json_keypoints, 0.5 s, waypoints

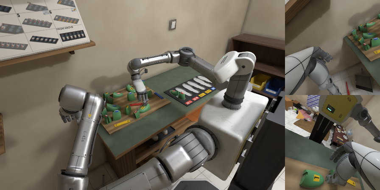R 569 -19 115, 1 1 -100, -92 40 -1, 49, tips 13 19 134, 26 83 135, 7 83 135, -11 44 71. L 521 430 249, 0 0 -100, -100 0 0, 104, tips 9 10 133, 25 -112 135, 7 -113 135, -11 -113 131. Base. Camera -76 597 761, 60 -58 -56, -70 -71 -3
{"right": {"points": [567.7, -19.8, 234.5, 600.3, -32.7, 114.7, 537.3, -5.6, 114.3], "thumb": [13.3, 18.6, 133.8], "index": [25.9, 83.2, 135.5], "middle": [7.2, 83.4, 135.3], "ring": [-10.8, 43.6, 71.0]}, "left": {"points": [521.2, 430.4, 369.2, 459.0, 430.4, 249.3, 582.7, 430.5, 249.0], "thumb": [8.8, 9.9, 133.1], "index": [24.9, -112.5, 134.8], "middle": [6.5, -112.6, 135.3], "ring": [-11.4, -113.3, 131.3]}, "base": [0.0, 0.0, 0.000]}

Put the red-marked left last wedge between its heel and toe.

{"right": {"points": [572.7, 38.1, 212.3, 606.5, 31.5, 92.3, 538.8, 44.9, 92.3], "thumb": [13.2, 18.5, 133.8], "index": [25.9, 83.1, 135.5], "middle": [7.2, 84.2, 135.3], "ring": [-10.8, 43.4, 70.3]}, "left": {"points": [521.0, 430.4, 369.2, 458.9, 430.1, 249.3, 582.6, 430.2, 249.1]}, "base": [-0.2, -0.1, 0.001]}
